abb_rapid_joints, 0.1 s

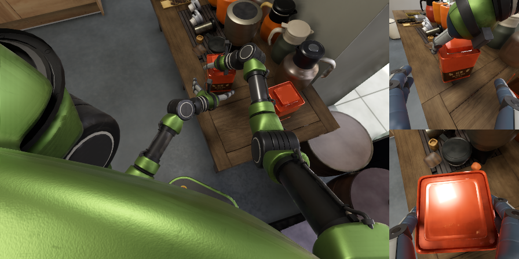R joints -28 37 53 45 -68 67, 679 179 118, 46 26 -85, 49 -87 -1, 121, tips 0 -71 145, 12 67 146, -12 69 147. L joints -4 -18 114 46 -43 59, 550 162 140, 86 12 -50, 14 -99 0, 126, tips 0 84 140, 12 -83 141, -12 -82 142. Torso joints 517. Camera 84 26 857, 33 16 -93, 43 -90 0
T_ROB_R: MoveAbsJ [-27.8,37.1,53.4,45.3,-67.6,67.3], vmax, fine, tool0;
T_ROB_R: g_MoveTo 121.2;
T_ROB_R: Set_thumb [0.0,-70.6,145.4];
T_ROB_R: Set_index [11.5,66.9,146.1];
T_ROB_R: Set_middle [-11.5,68.6,146.5];
T_ROB_L: MoveAbsJ [-3.7,-17.6,114.3,46.2,-42.9,59.3], vmax, fine, tool0;
T_ROB_L: g_MoveTo 126.1;
T_ROB_L: Set_thumb [0.0,83.9,140.3];
T_ROB_L: Set_index [11.5,-83.0,141.4];
T_ROB_L: Set_middle [-11.5,-82.4,141.8];
Set_torso [516.9];

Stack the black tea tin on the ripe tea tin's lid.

T_ROB_R: g_MoveTo 101.1;
T_ROB_R: Set_thumb [0.0,-33.2,148.9];
T_ROB_R: Set_index [11.5,40.3,150.2];
T_ROB_R: Set_middle [-11.5,41.0,150.4];
T_ROB_L: Set_index [11.5,-83.5,141.1];
T_ROB_L: Set_middle [-11.5,-83.2,141.2];
